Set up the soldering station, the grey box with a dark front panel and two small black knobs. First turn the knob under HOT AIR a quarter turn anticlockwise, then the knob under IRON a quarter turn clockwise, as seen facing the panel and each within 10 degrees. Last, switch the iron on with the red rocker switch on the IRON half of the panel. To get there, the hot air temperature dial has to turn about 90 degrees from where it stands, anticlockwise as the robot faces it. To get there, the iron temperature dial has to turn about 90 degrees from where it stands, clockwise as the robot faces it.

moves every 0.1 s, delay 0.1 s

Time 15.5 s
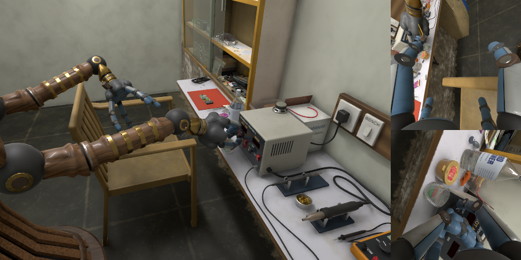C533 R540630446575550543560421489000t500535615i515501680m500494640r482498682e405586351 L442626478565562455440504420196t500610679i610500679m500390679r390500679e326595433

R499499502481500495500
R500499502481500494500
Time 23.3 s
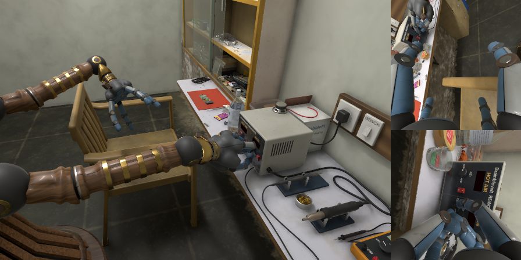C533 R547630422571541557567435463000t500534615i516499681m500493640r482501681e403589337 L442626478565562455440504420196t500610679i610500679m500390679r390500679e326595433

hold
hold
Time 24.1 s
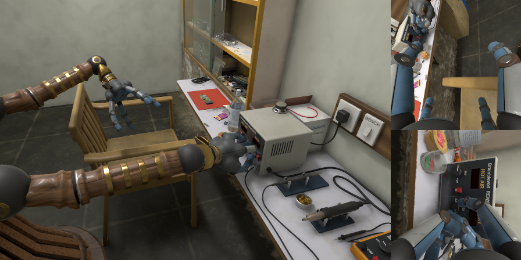C533 R547630423570537561569441457000t500535615i522499681m500493639r477500681e404589336 L442626478565562455440504420196t500610679i610500679m500390679r390500679e326595433

Rt500498504m500494492
Ri501500499r500500499
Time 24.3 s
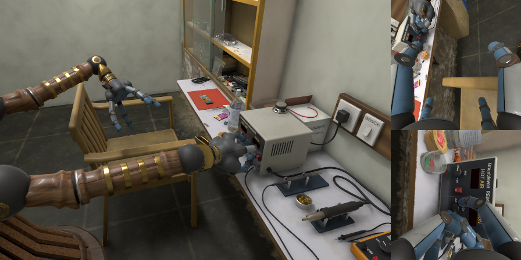C533 R547630423570537561569441457000t500535615i523499681m500494639r476500681e404589336 L442626478565562455440504420196t500610679i610500679m500390679r390500679e326595433

Rr500500499
Rt500499505i500500498
Ri500500499m500495491
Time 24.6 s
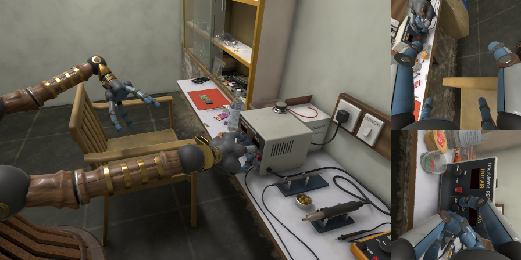C533 R547630422570537561569441457000t500534615i524500679m500493639r476500679e404589336 L442626478565562455440504420196t500610679i610500679m500390679r390500679e326595433

Rt500500506
R498498498500500499500t500500507
R490495490499503494500
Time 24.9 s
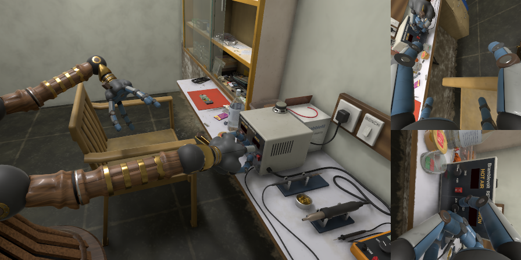C533 R547630422570537561569441457000t500535615i524500679m500493639r476500679e404589336 L442626478565562455440504420196t500610679i610500679m500390679r390500679e326595433

R483493481497506489500
R484498476496508486500t500498504m500494492
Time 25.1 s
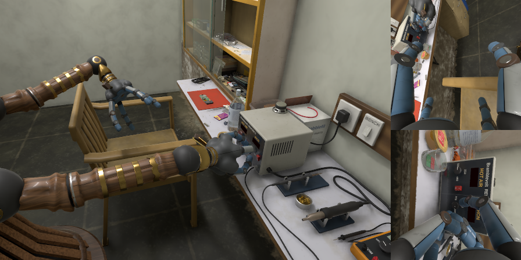C533 R546629421572535559566439456000t500535615i524500679m500493639r476500679e401590335 L442626478565562455440504420196t500610679i610500679m500390679r390500679e326595433

R492503475496509485500
R500506479497508488500
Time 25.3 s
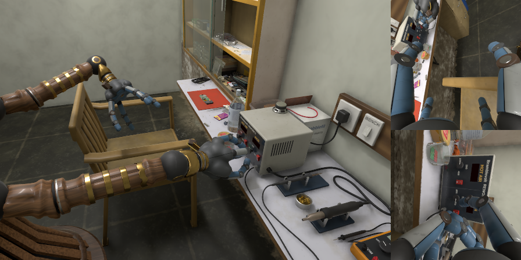C533 R542628414581528552554429455000t500535615i524500679m500493639r476500679e394592332 L442626478565562455440505420196t500610679i610500679m500390679r390500679e326595433

R503506486497506491500t500499505
R506505488497506491500m500495491
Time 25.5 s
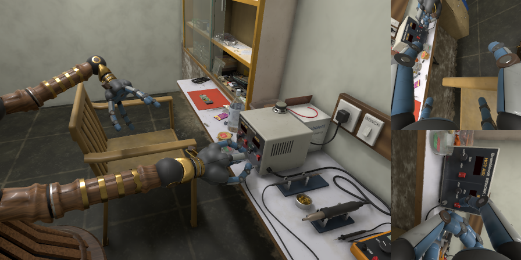C533 R543629410585522547545424454000t500534615i524500679m500493639r476500679e391593331 L442626478565562455440504420196t500610679i610500679m500390679r390500679e326595433

R507505490498505491500t500500506
R511504494497506491500t500500507
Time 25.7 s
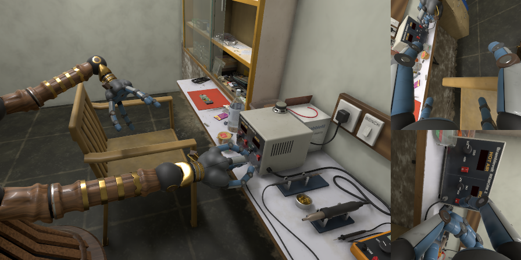C533 R544630408588518544540421454000t500534615i524500679m500493639r476500679e391593332 L442626478565562455440504420196t500610679i610500679m500390679r390500679e326595433

R517503496496508491500
R516503503497506493500
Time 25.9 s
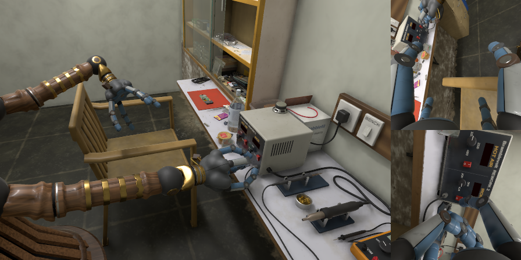C533 R546631406590513541533418454000t500535615i524500679m500493639r475500679e392592334 L442626478565562455440504420196t500610679i610500679m500390679r390500679e326595433

R513503504498504496500t500498504m500494492
R508500500499503498500
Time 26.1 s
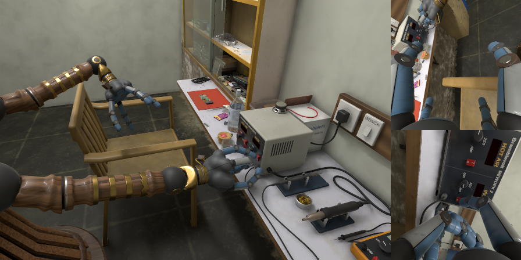C533 R551632407593508536525414455000t500535615i524500679m500494639r475500679e395591340 L442626478565562455440504420196t500610679i610500679m500390679r390500679e326595433

hold
R490499496t500499505
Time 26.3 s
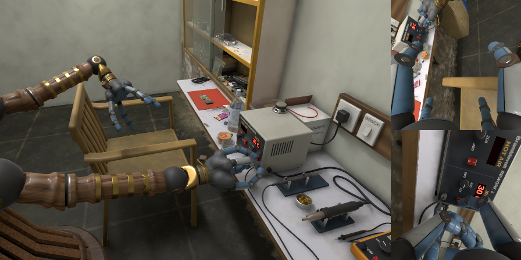C533 R551632407594507534523414455000t500534615i523499677m500493639r475500679e397590342 L442626478565562455440504420196t500610679i610500679m500390679r390500679e326595433

R475498491m500495492e476508485
R467496489t500500506m500495491e471510477
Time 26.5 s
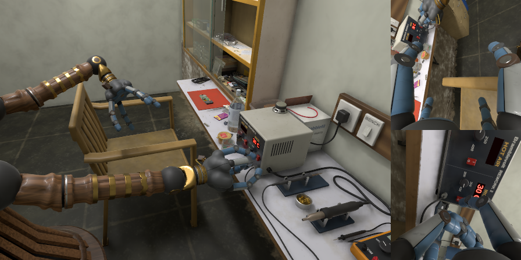C533 R548632406594508534523414455000t500534615i524500679m500493639r475500679e395590342 L442626478565562455440504420196t500610679i610500679m500390679r390500679e326595433

R469494489t500500507e475508475
R472493491500500499500e481505474
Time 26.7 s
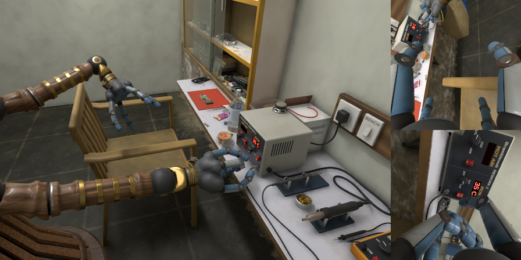C533 R543631404594508534524414455000t500535615i524500679m500493639r475500679e388593336 L442626478565562455440504420196t500610679i610500679m500390679r390500679e326595433

R476494492
R485496496t500499504m500494492
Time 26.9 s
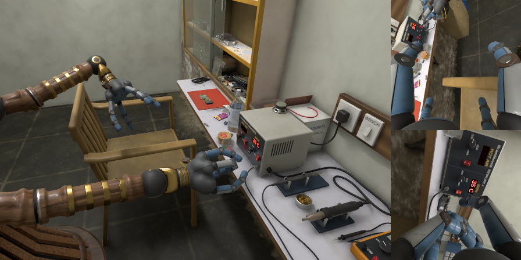C533 R536630402594508534523414455000t500535615i524500679m500493639r475500679e384594330 L442626478565562455440504420196t500610679i610500679m500390679r390500679e326595433

R495497498t500498504
hold
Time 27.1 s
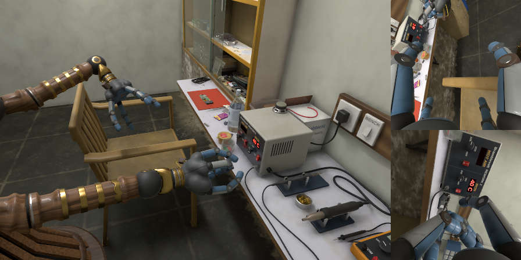C533 R533629401594508534523414455000t500535615i524500679m500493639r475500679e381594326 L442626478565562455440504420196t500610679i610500679m500390679r390500679e326594433

Rt500499505
R498498499t500484534i499500500m500508521r501500500
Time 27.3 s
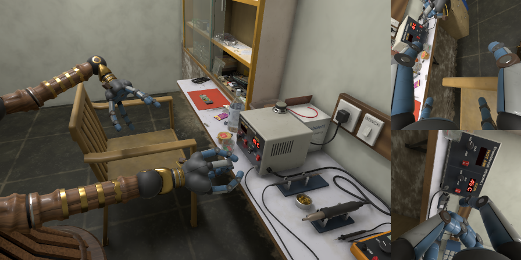C533 R534629401594507534523414455000t500534615i524500679m500493639r475500679e381594326 L442626478565562455440504420196t500610679i610500679m500390679r390500679e326594433

R495496497500500501500t500443562i505500500m500535539r496500500
R491494497499500503500t500439558i510500500m500540534r490500500
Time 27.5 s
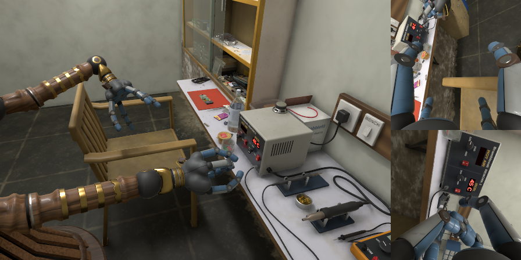C533 R533629401594508534523414455000t500531623i524500679m500499654r476500679e381594326 L442626478565562455440504420196t500610679i610500679m500390679r390500679e326594433

R490493497499500503500t500446538i515500500m500532514r485500500
R490493497499500503500t500465510i518500500m500523503r482500500
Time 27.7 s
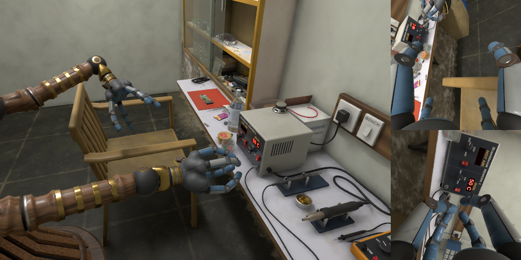C533 R531628400594510534525414456026t500481673i530500679m500527677r470500679e380595323 L442626478565562455440504420196t500610679i610500679m500390679r390500679e326594433

R490494498499500503500t500476504i518500500m500520501r482500500
R491494497499500503500t500478501i518500500m500519500r481500500
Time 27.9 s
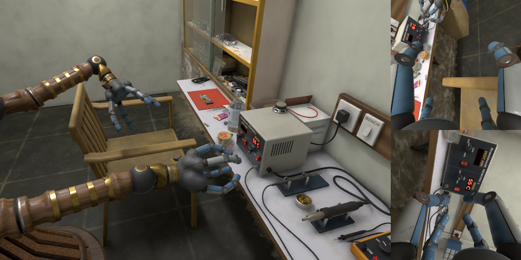C533 R530627400593512534527414456052t500467677i538500679m500538678r462500679e379595321 L442626478565562455440504420196t500610679i610500679m500390679r390500679e326594433

R491493497499500504500t500481500i518500500m500518500r482500500
R487492496499500505500t500481500i518500500m500518500r482500500
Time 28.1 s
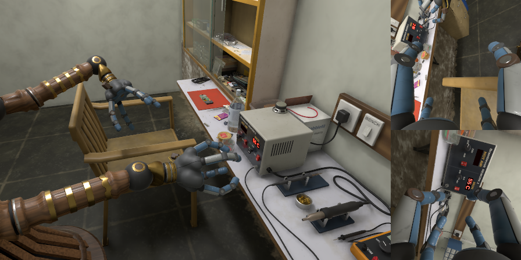C533 R527626399593516533530415457085t500448678i552500679m500553679r447500679e378595318 L442626478565562455440504420196t500610679i610500679m500390679r390500679e326594433

R482489495498500506500t500481500i518500500m500518500r482500500e498499476
R480488493498500507500t500482500i519500500m500518500r482500500e500498472
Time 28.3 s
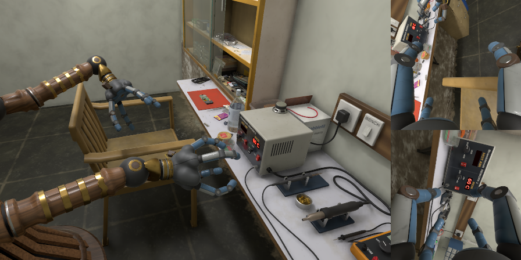C533 R524624398592520533533416458108t500436679i564500679m500564679r436500679e376595315 L442626478565562455440504420196t500610679i610500679m500390679r390500679e326594433

R477485493498500509500t500483500i519500500m500518500r482500500
R473482491497500511500t500483500i518500500m500518500r482500500
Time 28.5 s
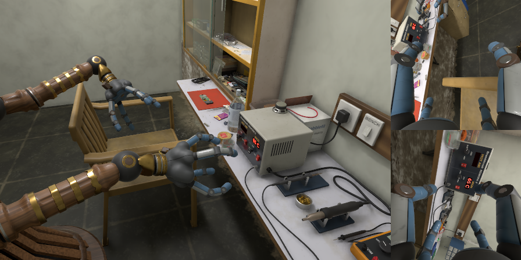C533 R519621397591526533538417460132t500424679i575500679m500575679r425500679e376594308 L442626478565562455440504420196t500610679i610500679m500390679r390500679e326595433

R475484493497500509500t500483501i518500500m500518500r482500500
R486492497498500505500t500483500i517500500m500518500r482500499
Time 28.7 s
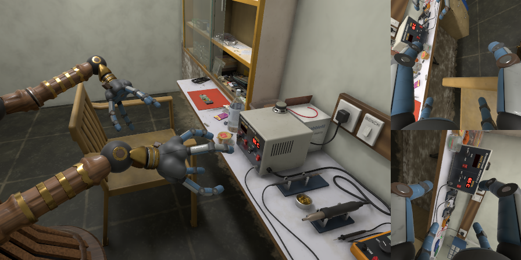C533 R515619395589532532544419461148t500415679i584500679m500584679r416500679e376594302 L442626478565562455440504420196t500610679i610500679m500390679r390500679e326595433

Rt500483500i517500500m500518500r482500500
Rt500489500i514500499m500514499r486500499
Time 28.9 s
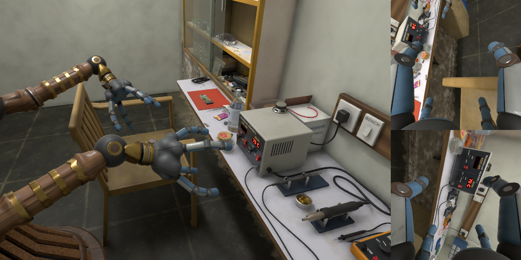C533 R511617395587537532547420463178t500401679i599500679m500599679r402500679e376593299 L442626478565562455440505420196t500610679i610500679m500390679r390500679e326595433

Rr492500500
Rt500496500i503500500m500503500
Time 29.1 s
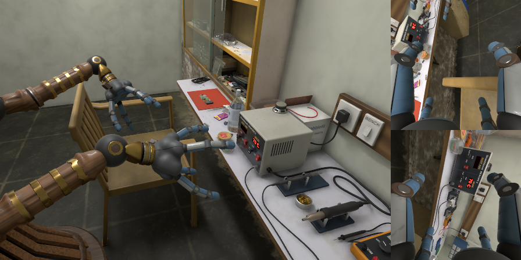C533 R511617395587537532547420463195t500393679i608500679m500608679r392500679e376593299 L442626478565562455440504420196t500610679i610500679m500390679r390500679e326595433

hold
Rt500499499
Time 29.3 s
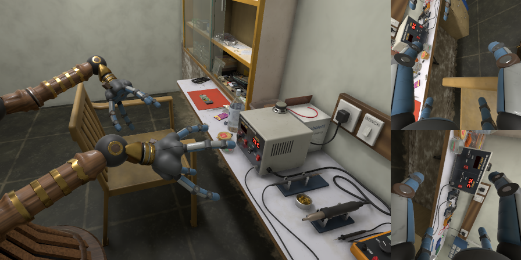C533 R511617395587537532547420463195t500391679i610500678m500609679r390500679e376593299 L442626478565562455440504420196t500610679i610500679m500390679r390500679e326595433

Rt500501500
hold
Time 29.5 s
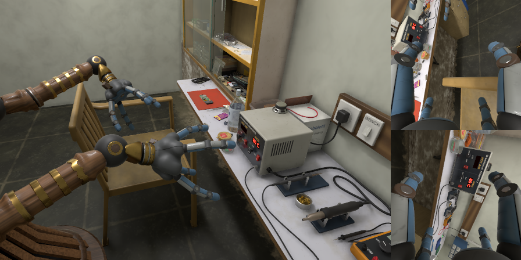C533 R511617395587537532547420463195t500390679i610500679m500610679r390500679e376593299 L442626478565562455440505420196t500610679i610500679m500390679r390500679e326595433

hold
hold
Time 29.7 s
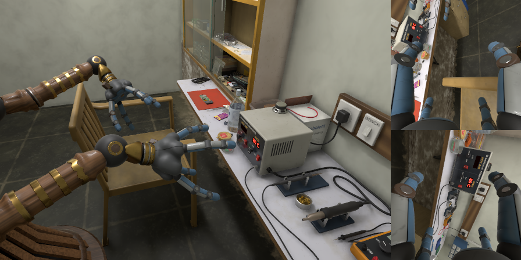C533 R511617395587537532547420463195t500390679i610500679m500610679r390500679e376593299 L442626478565562455440504420196t500610679i610500679m500390679r390500679e326595433

hold
hold
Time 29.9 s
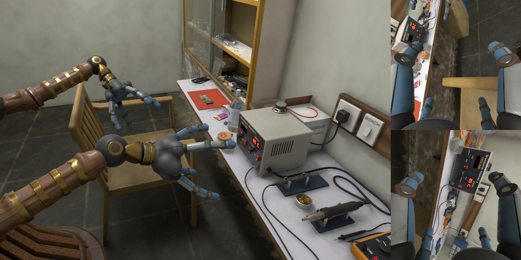C533 R511617395587537532547420463195t500391679i610500679m500610679r390500679e376593299 L442626478565562455440504420196t500610679i610500679m500390679r390500679e326595433

hold
hold
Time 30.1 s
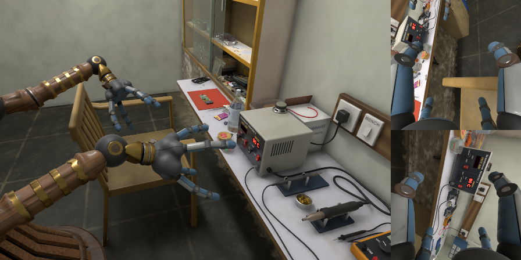C533 R511617395587537532547420462195t500391679i610500679m500610679r390500679e376593299 L442626478565562455440504420196t500610679i610500679m500390679r390500679e326595433

hold
hold
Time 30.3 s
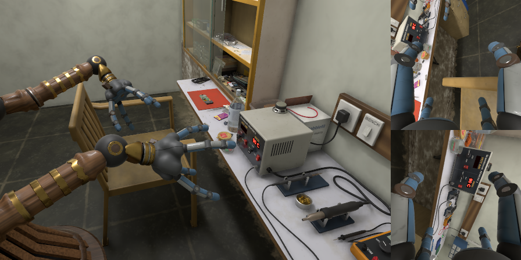C533 R511617395587537532547420463195t500391679i610500679m500610679r390500679e376593299 L442626478565562455440504420196t500610679i610500679m500390679r390500679e326595433

hold
hold
hold
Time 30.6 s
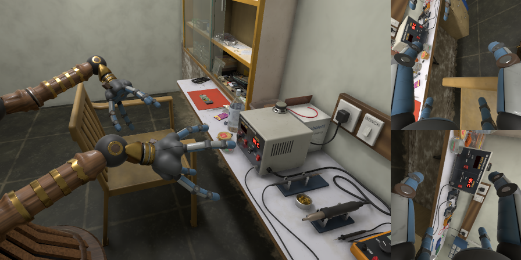C533 R511617395587537532547420462195t500391679i610500679m500610679r390500679e376593299 L442626478565562455440504420196t500610679i610500679m500390679r390500679e326595433

done
